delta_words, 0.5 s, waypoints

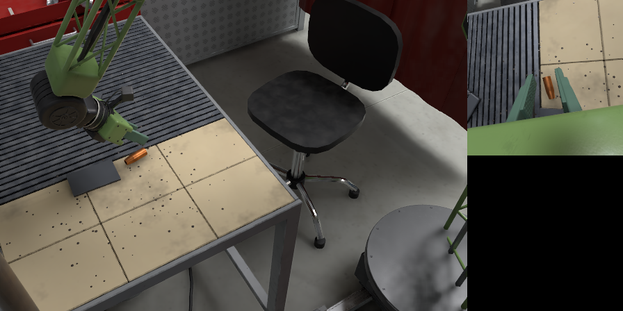R -220 764 786, 47 79 40, 64 1 -76, 36. Camera 836, 0 73 69, 100 0 0

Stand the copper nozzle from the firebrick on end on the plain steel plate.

R left 7 down 53 away 1 tipaway 1 ccw 3 tipright 2
